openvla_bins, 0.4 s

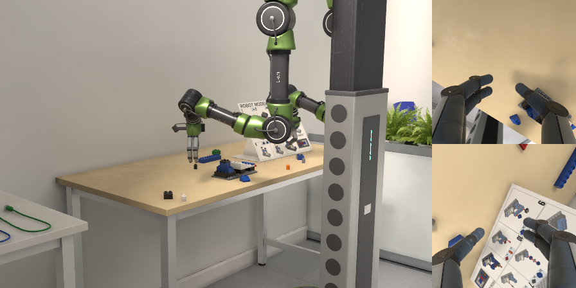R 296 -16 2554, -37 77 52, -87 -48 9, 65, tips 0 -42 145, 12 40 146, -12 40 146. L -84 51 2139, 1 98 18, 11 -18 98, 38, tips 0 28 145, 12 -27 147, -12 -27 146. Base. Camera 1310, 0 -98 -17

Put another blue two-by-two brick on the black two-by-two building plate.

127 128 132 100 212 191 133 128 128 128 128 128 128 128 128 128 127 128 127 129 127 128 77 128 128 128 128 128 128 128 128 128 128 128 128
